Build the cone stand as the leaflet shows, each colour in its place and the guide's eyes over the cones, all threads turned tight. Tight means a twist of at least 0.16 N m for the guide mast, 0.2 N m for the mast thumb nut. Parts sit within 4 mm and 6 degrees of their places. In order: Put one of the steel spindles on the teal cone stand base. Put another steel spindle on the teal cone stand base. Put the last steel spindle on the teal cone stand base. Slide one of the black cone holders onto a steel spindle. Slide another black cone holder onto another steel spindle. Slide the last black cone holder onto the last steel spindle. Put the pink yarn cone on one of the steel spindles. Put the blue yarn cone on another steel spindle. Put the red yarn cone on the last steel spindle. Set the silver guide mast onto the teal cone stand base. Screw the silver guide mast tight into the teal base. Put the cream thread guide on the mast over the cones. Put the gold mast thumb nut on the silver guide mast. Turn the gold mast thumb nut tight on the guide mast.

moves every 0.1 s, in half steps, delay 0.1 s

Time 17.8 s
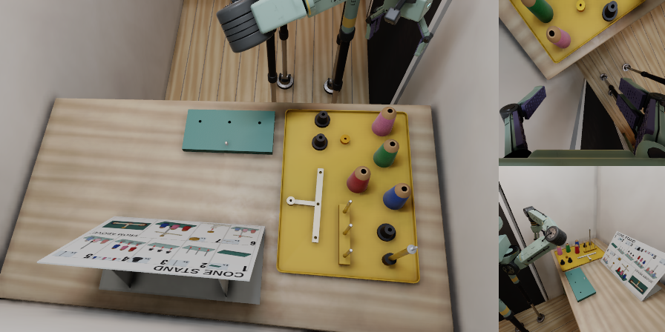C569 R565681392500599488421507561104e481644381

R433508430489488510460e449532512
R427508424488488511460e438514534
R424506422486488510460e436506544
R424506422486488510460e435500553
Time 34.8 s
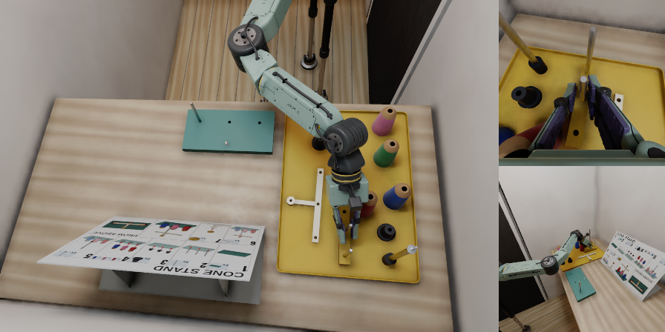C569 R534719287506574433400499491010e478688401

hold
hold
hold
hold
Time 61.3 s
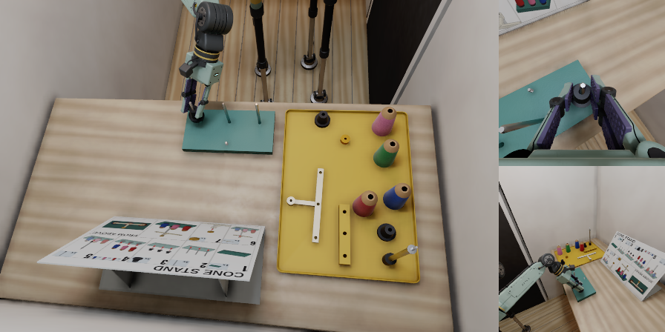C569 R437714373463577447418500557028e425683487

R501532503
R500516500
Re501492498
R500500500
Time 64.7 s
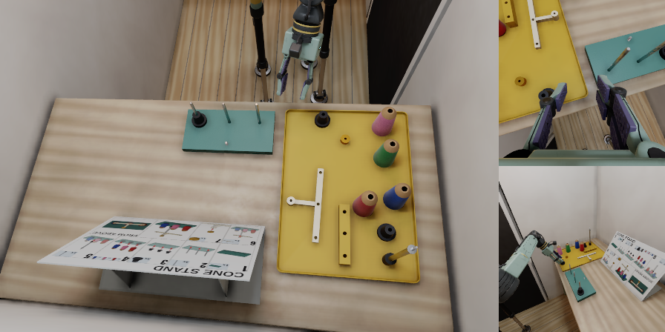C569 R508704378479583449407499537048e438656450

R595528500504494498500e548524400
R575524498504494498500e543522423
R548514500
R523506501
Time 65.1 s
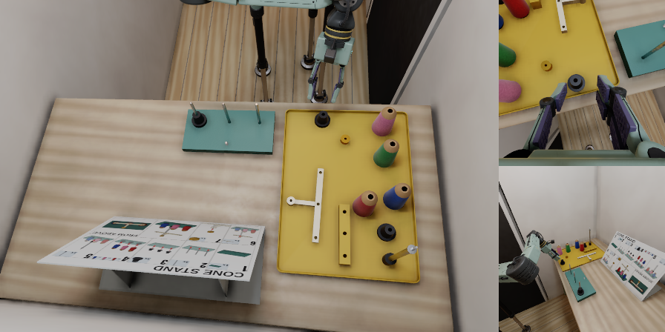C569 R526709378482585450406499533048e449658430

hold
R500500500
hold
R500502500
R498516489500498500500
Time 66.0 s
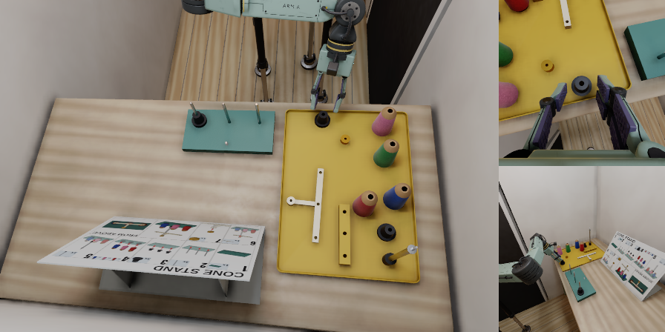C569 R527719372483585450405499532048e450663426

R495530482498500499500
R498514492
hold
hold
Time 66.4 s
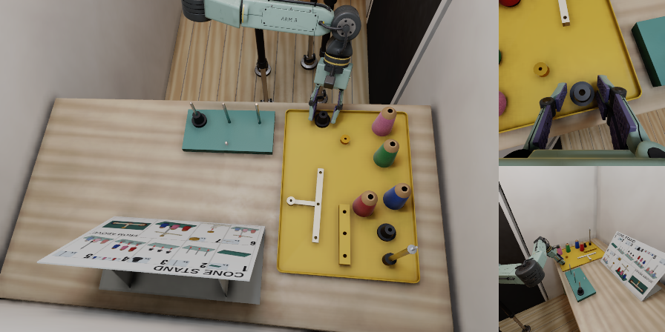C569 R526723370483584449405500532048e450665425

R500500500500500500460
R500500500500500500460
R500500500500500500460
R500500500500500500460
R500500500500500500463
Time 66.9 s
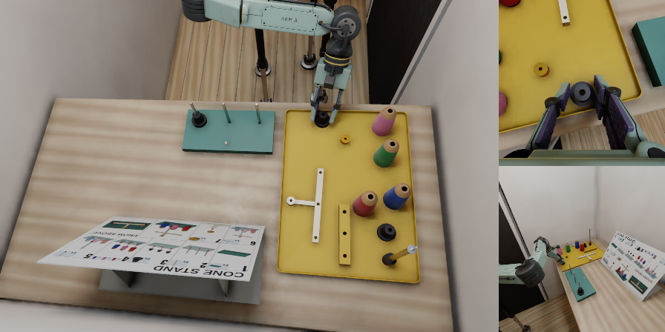C569 R526723370483584449405500532033e450665425

hold
hold
hold
hold
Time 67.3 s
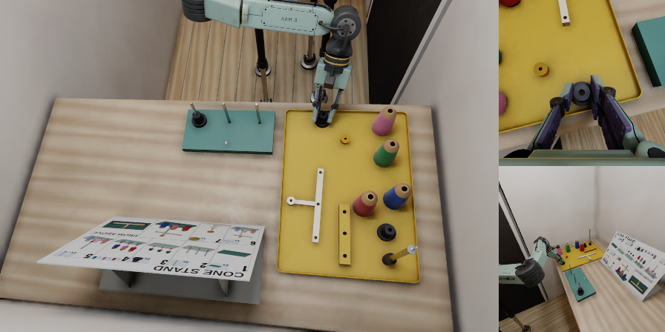C569 R526723370483584449405500532027e450665425

hold
hold
hold
R497482501e500486507
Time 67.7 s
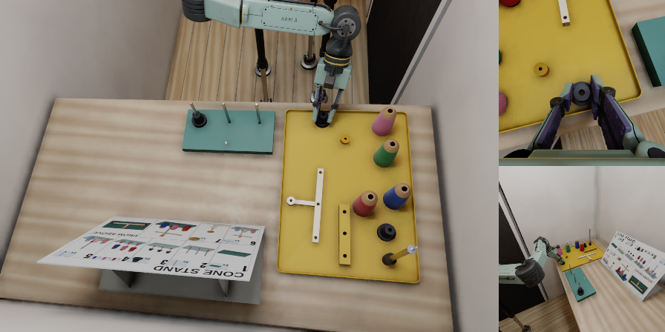C569 R526723370483584449405500532026e450665425

R494462501e496478514
R473448504500502500500e482478531
R451442506500504500500e468480549
R430436509500504500500
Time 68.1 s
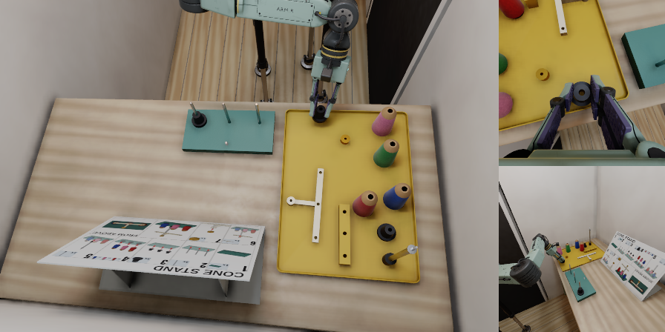C569 R522715370483584449406500533026e448662429

R420436510500504500500
R414438511500506500500
R409438512502506501500
R411442512502506501500e470496576
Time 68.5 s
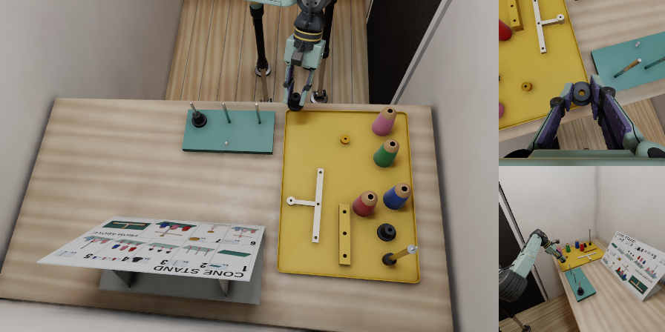C569 R504701373481585450407501536026e438660445

R409446512500508500500e474496576
R403452513499508502500
R400464514499508502500
R397484512502506501500
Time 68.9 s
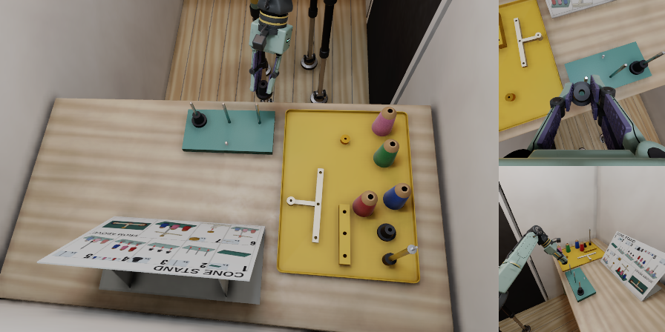C569 R481689376478584451409501541026e431662465

R401498512502506501500e482526565
R424508510
R450510508499504502500
R475508503
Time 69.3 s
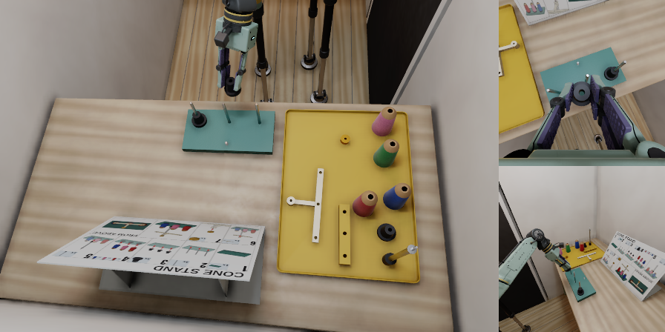C569 R465689378477585452410500544026e428667474

hold
hold
hold
R494500484
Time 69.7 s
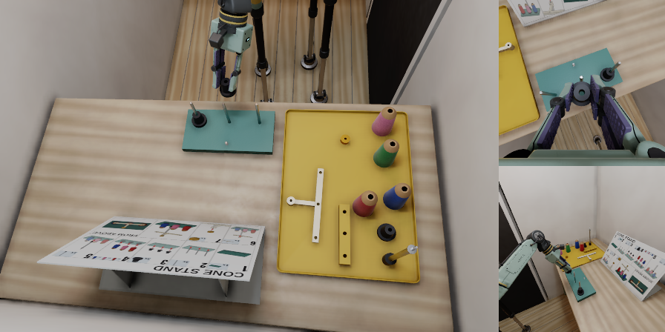C569 R463690378476584452410500545026e427669476

R486500470
R483500463
R484502466
R491508480
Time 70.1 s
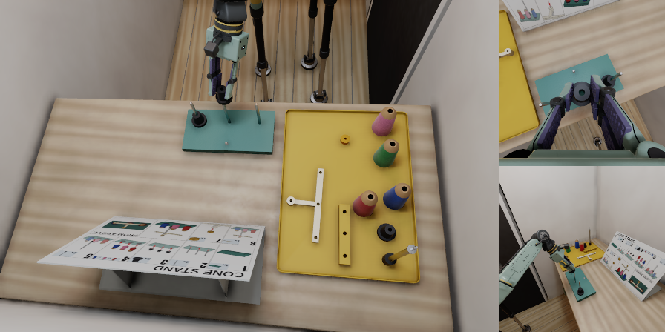C569 R460690372476585452410500545026e428669473

R499514494
R500518500e498504506
R499522502
R499534502
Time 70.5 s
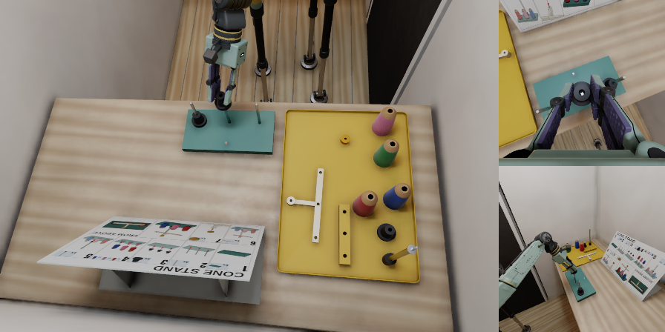C569 R460693370476584452410500545026e428670472

R499548502
R500564500
R500574500e493536510
R500574500e494532513
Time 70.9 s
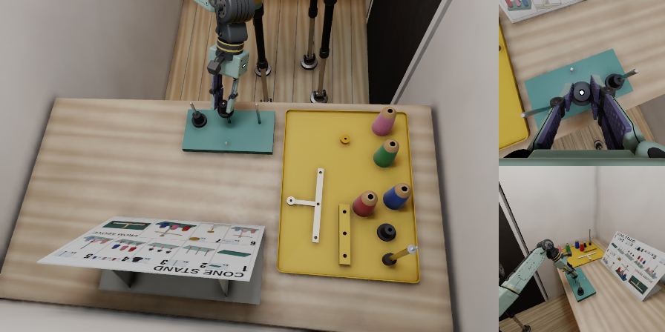C569 R459705371476584452411500545026e426676473

R500562500
R500546500
R502532501
R501514503
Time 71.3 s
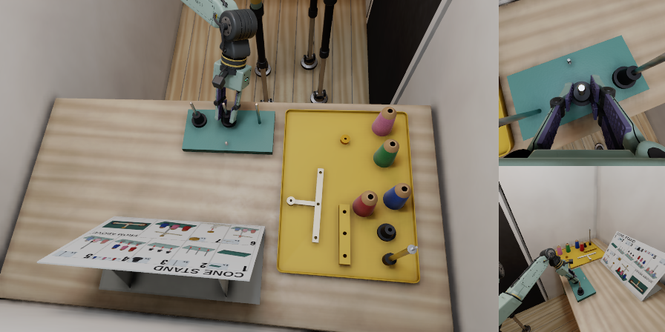C569 R460718370476584452410500545026e426683474

R499504502
hold
hold
hold
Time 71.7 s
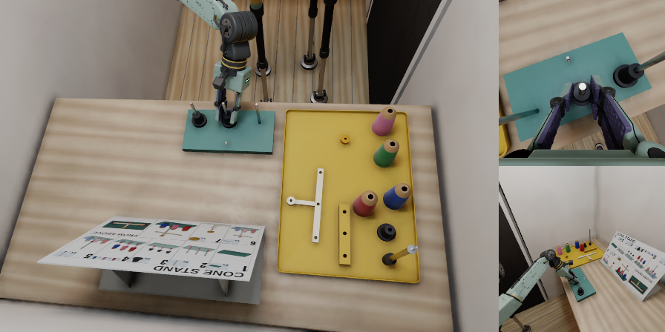C569 R459719371476584452410500545026e426683475

hold
R500500500500500500522
hold
hold
hold
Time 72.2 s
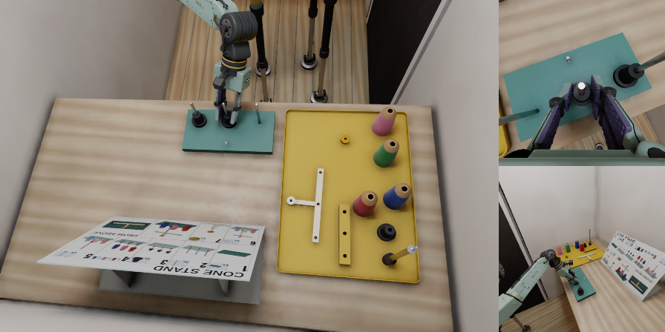C569 R459719371476584452410500545031e426683475

hold
hold
hold
hold
R505484508
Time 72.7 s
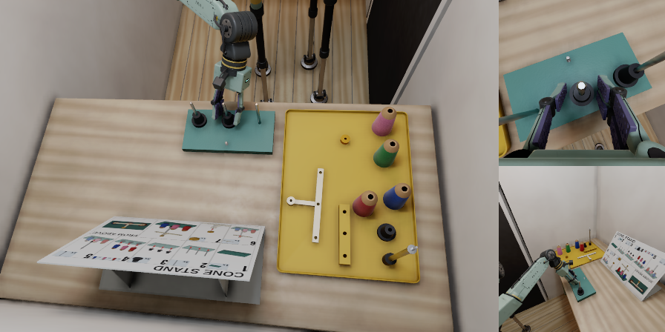C569 R459719371476585452410500545049e426683475

R509464515
R508440517500496500500
R505422508500492500500
R497410486500488500500
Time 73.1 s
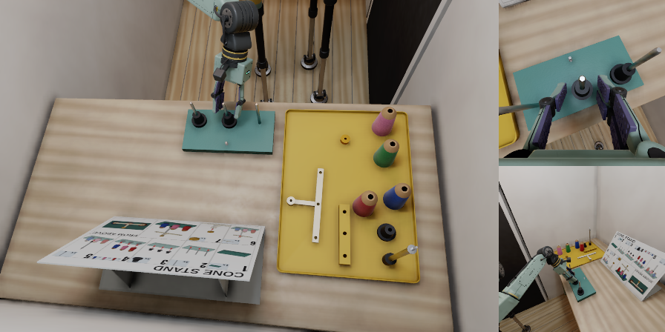C569 R461709374477584451410500543049e426678476

R494404465501486498500e510454470
R499404450501482498500e514450457
R510410440500480500494e517454444
R528428430499480502500e521464430
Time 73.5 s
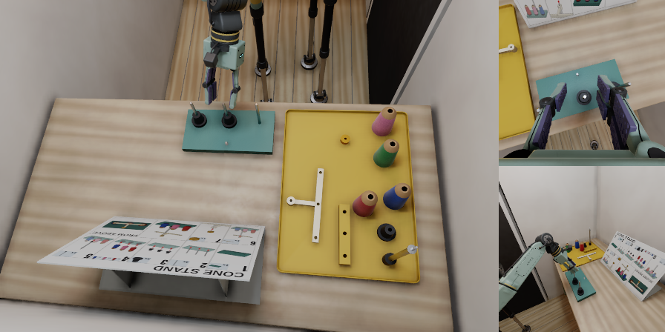C569 R460691367483585450406501534049e428671470

R546446422499478502500e527470422
R560472418499476502500e529478421
R570494421498476499500
R576512427498478499500
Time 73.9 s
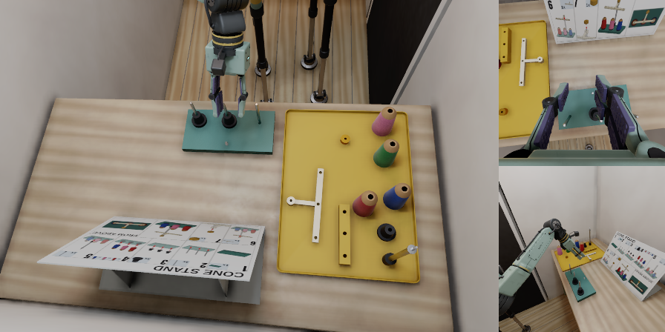C569 R471679349492585448401500515043e435663450

R580526428497480501500
R580532432497482501500e535508432
R582532432497482501500e539508432
R578532434500484500500e542510435
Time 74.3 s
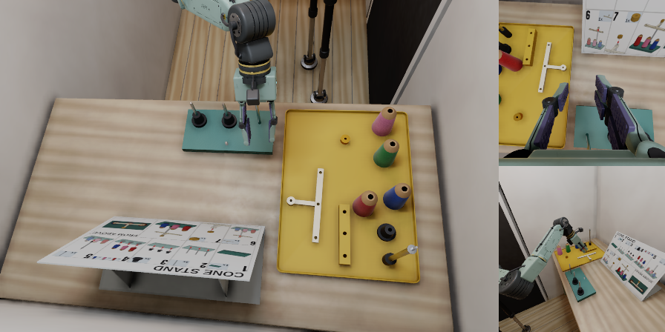C569 R489684333500585447400500500043e443665434

R581534433500484500500e548514433
R582534436497482501500e547518438
R585534438497480501500e552518438
R587534439498480499500e554520442
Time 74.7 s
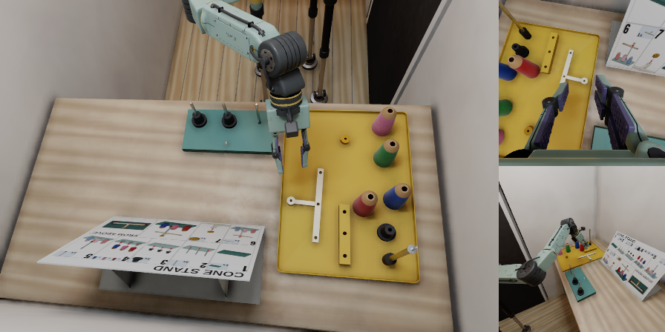C569 R504690321506585448401500489043e451667423

R588536445498480499500e556522446
R589536451498482499500e563516448
R590536453498486499500
R592536457497488501500
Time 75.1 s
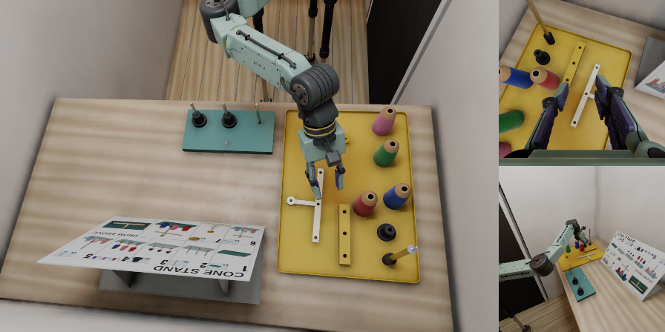C569 R524697308514585450404501474043e465671410

R596540462499486502500
R596540467500486500500e573516461
R591536471498486499500e568514468
R573540479499488502500e556516477
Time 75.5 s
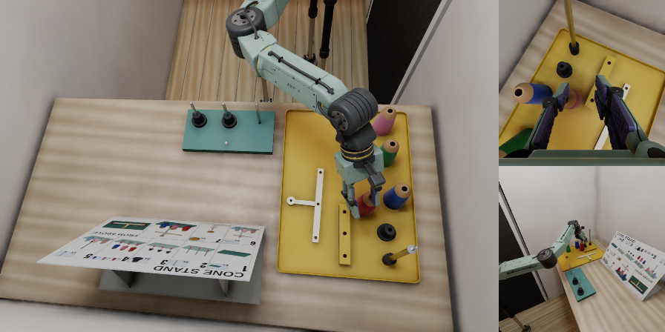C569 R547703299521585451407501463041e484675399

R548542486501492503500e536516485
R519534493
R500526496
hold
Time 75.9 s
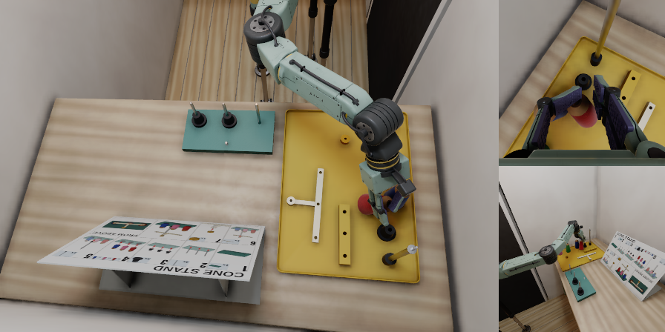C569 R557707297523584452409501458036e490676397

hold
R497508501
hold
R496506502
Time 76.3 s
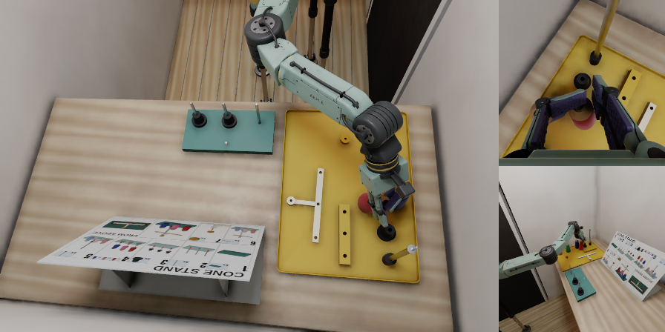C569 R556708297523585452409501458033e490676397

R491506506
R487504513
R483504515
R482504517
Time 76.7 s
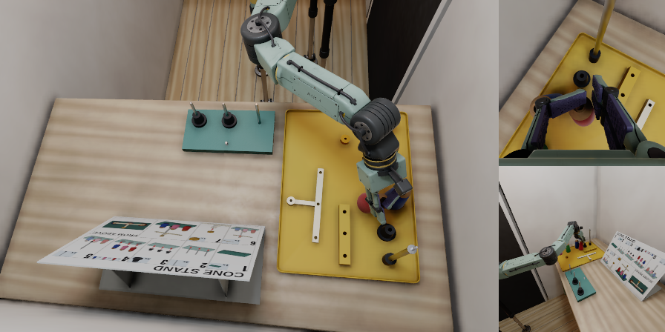C569 R554708299523585452409500458033e486676398

R484506518
R484506518
R485506516
R484508514
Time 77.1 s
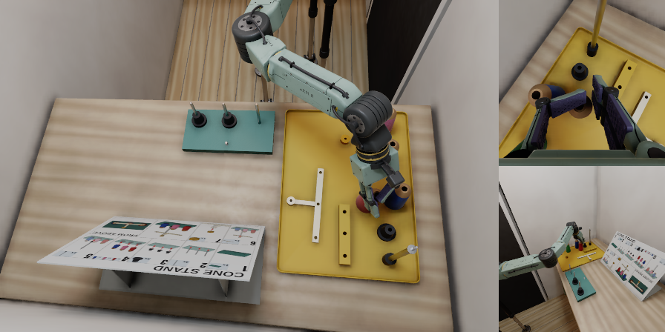C569 R552708302523585452409500458033e482677399

R489508510
hold
hold
R497500501
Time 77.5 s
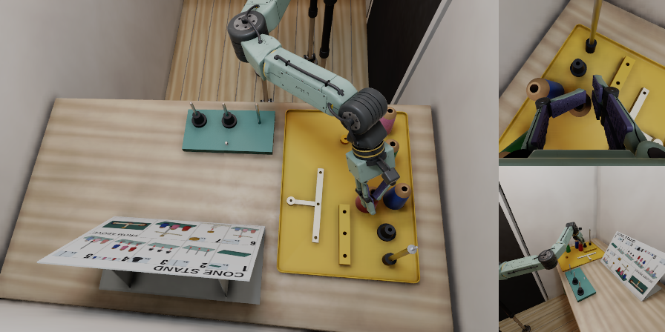C569 R550708304523585452409500458033e480677401

R493496500
R487492501
R481490500
R479492499
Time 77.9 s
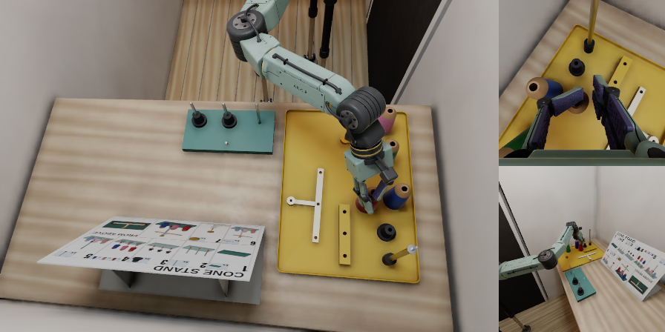C569 R548706304523585452409500458036e479677401

R479492496
R477492495e492490505
R477488492
R483478494
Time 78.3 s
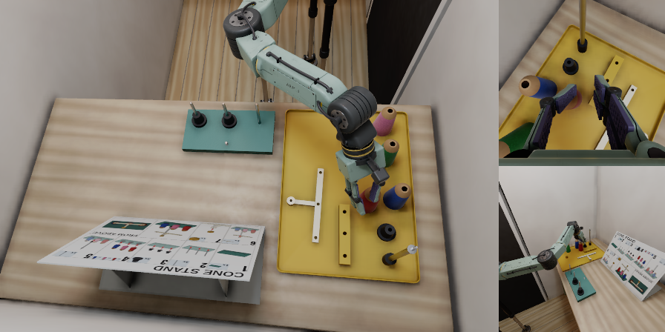C569 R544704303522585452409500458039e477675402

R491468496
R494466498
R496470500
R498482499
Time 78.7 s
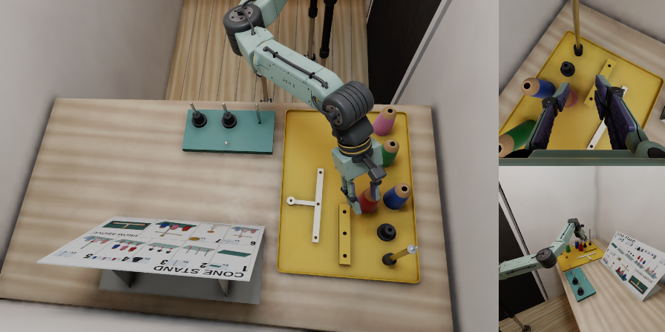C569 R541697302523585452409500458043e478672402

hold
hold
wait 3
R499502502
hold
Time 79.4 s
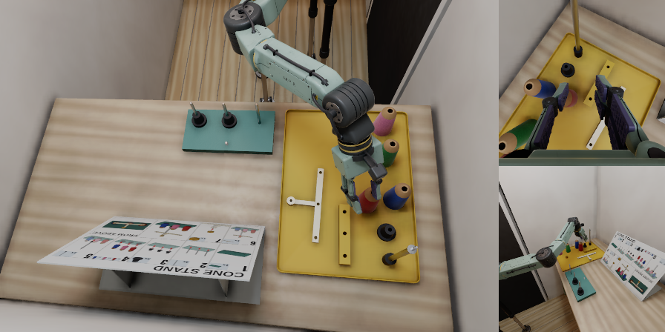C569 R541696302522585452409500458043e478672402

hold
hold
B505500500
B517500500
B531499500
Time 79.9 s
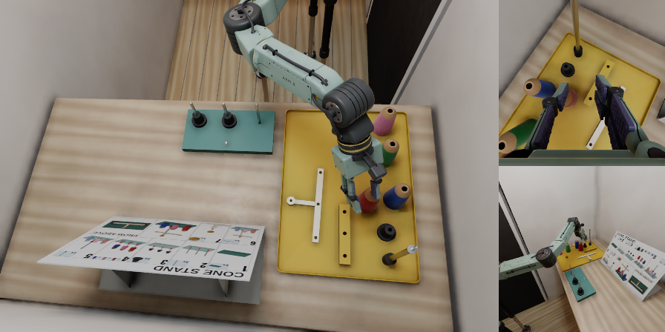C569 R541696302523585452409500458043e478672402

B539499501
B537499501
B525500500
hold
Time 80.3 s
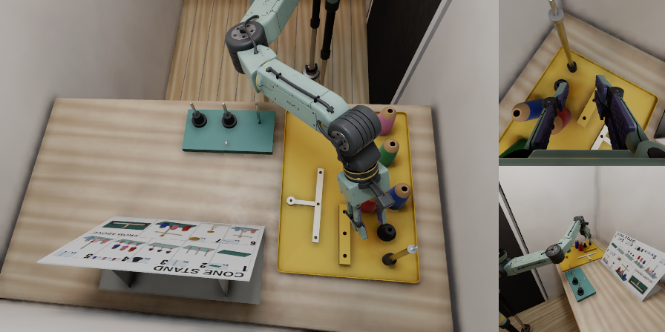C569 R543697286523585452409500458043e480672387

hold
hold
hold
hold
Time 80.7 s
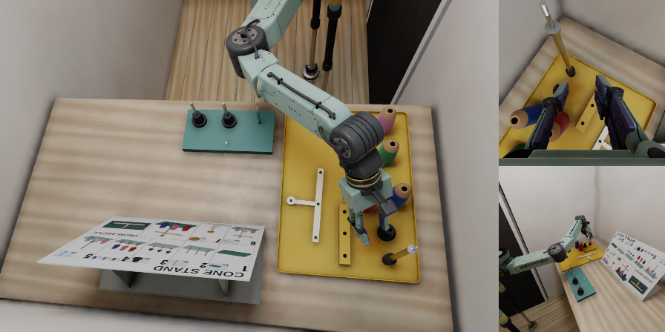C569 R543696285523585452409500458043e480672385

hold
hold
hold
R506504502502510501500
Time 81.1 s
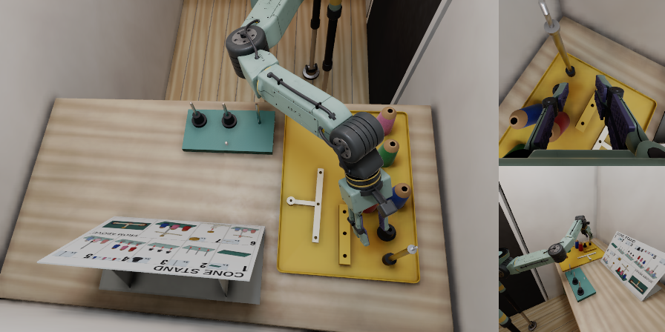C569 R543696285523585452409500458043e480672385

R514510504506524502500
R526516507511538502500
R532522509514550504500
R534522510515560503500
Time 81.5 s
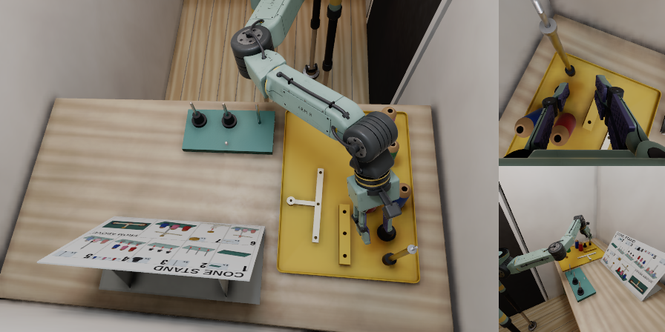C569 R547699286511588454402501479043e488669382

R533522512517564499500e579482482
R530520512517564499500
R531520511517564499500
R536524511517562496500
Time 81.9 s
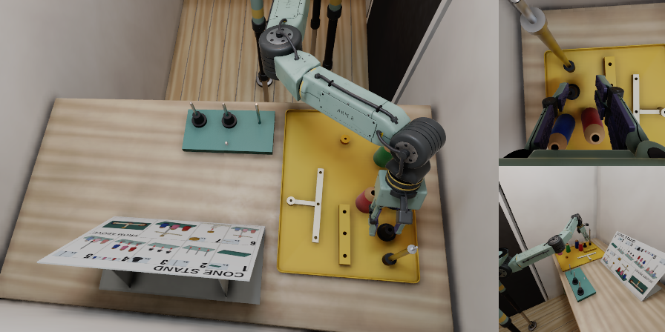C569 R553703288494593463402501520043e501667379

R537524512513558494500
R528518511509544497500
R517512506507528497500
R508506503502514497500
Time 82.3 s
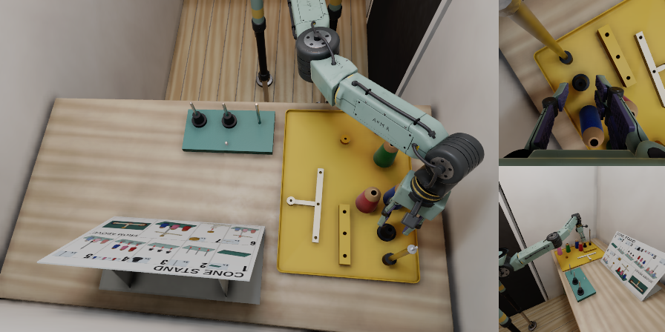C569 R561708291484596479420500560043e523669377

R502502501500504500500
hold
hold
hold
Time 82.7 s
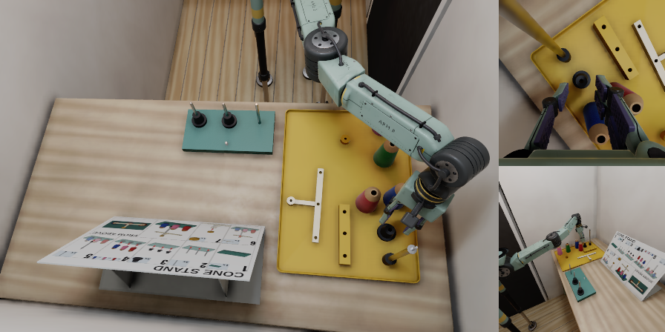C569 R561709291483597480423500564043e523669377

hold
R498516496
R494536491
R492556487
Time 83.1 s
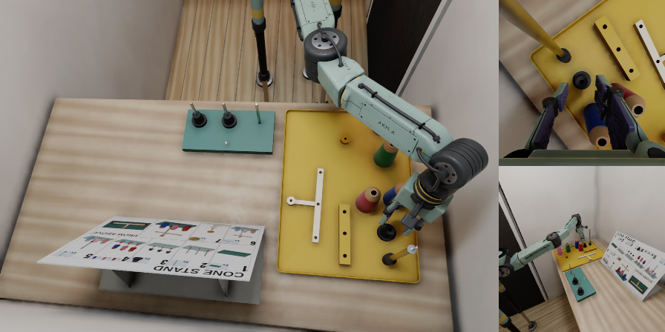C569 R561711290483597480423500563043e523670377

R490562486e488526497
R492552490e489520498
R495534492
R498516496
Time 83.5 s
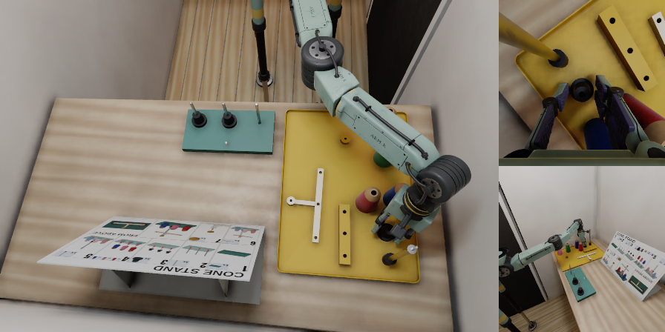C569 R559723288483597480423500563043e521675376

hold
R500500500
R500500500500500500460
R500500500500500500460
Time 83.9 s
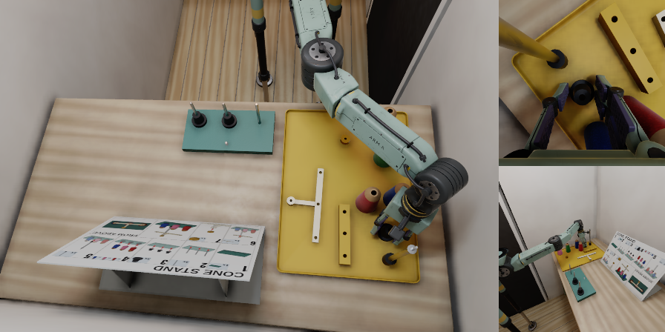C569 R559724287483597480423500563041e521676376

R500500500500500500460
hold
hold
hold
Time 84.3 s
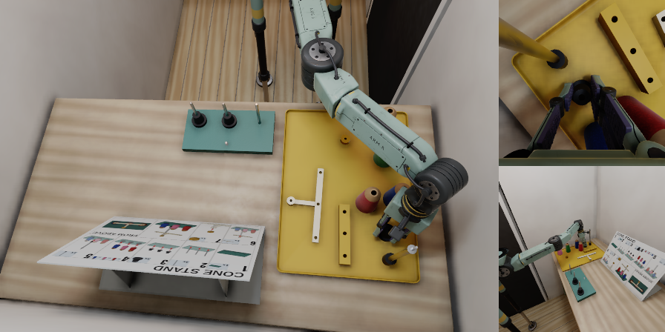C569 R559724287483597480423500563028e521676376

hold
hold
hold
hold
